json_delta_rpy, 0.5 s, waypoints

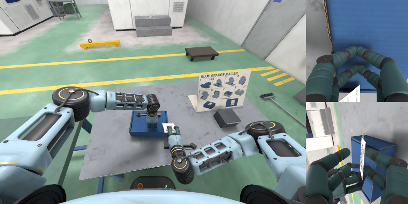R 370 -103 164, 86 1 -50, -50 0 -86, 23, tips 19 -19 131, 19 20 131, -19 19 131, -19 -19 131. L 449 6 97, 0 0 -100, 100 1 0, 0, tips 19 4 129, 19 -5 130, -19 -3 129, -19 6 129. Base. Head 0 50. Camera 130 -1 703, 64 0 -77, 0 -100 0

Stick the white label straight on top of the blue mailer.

{"right": {"position": {"x": 0.2, "y": 0.2, "z": -0.2}, "thumb": {"thumb_x": 0.0, "thumb_y": 0.5, "thumb_z": -0.2}, "index": {"index_x": 0.0, "index_y": -1.0, "index_z": -1.0}, "middle": {"middle_x": 0.0, "middle_y": -0.3, "middle_z": 0.0}, "ring": {"ring_x": 0.0, "ring_y": -0.6, "ring_z": 0.3}}, "left": {"position": {"x": -0.5, "y": 0.3, "z": -3.9}, "rotation": {"roll": -0.1, "pitch": 0.1, "yaw": 0.0}, "thumb": {"thumb_x": 0.0, "thumb_y": -0.1, "thumb_z": -0.2}, "index": {"index_x": 0.0, "index_y": 4.6, "index_z": -2.7}, "middle": {"middle_x": 0.0, "middle_y": 1.6, "middle_z": -1.4}, "ring": {"ring_x": 0.0, "ring_y": -1.5, "ring_z": -0.8}}, "base": {"forward": 0.1, "left": 0.0, "turn_left": 0.0}}
